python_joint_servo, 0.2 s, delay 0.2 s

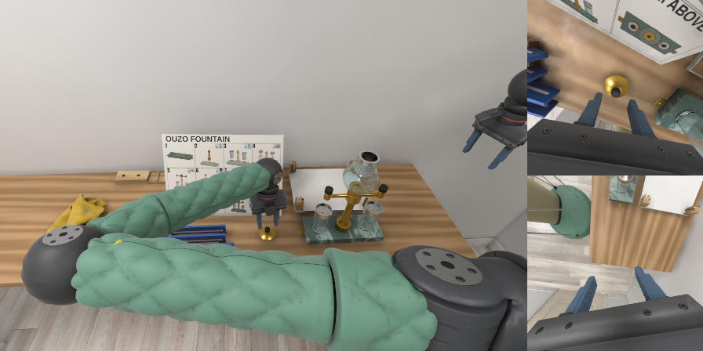R joints 140 35 -128 131 -62 62 137, 538 -93 340, 1 0 -100, 88 48 1, 68. L joints 66 92 -86 131 84 -79 -122, 454 492 70, -13 -5 -99, 32 -95 0, 45. Torso joints 678. Base. Camera -89 486 816, 72 3 -69, 7 -100 2
right.servo_j([2.439, 0.605, -2.239, 2.294, -1.076, 1.088, 2.395])
right.gripper.move(0.068)
left.servo_j([1.148, 1.602, -1.499, 2.283, 1.465, -1.370, -2.132])
left.gripper.move(0.045)
torso.move(0.678)
base.move(0.000, 0.000, 0.000)

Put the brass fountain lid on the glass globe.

left.servo_j([1.106, 1.577, -1.523, 2.262, 1.413, -1.327, -2.119])
left.gripper.move(0.012)
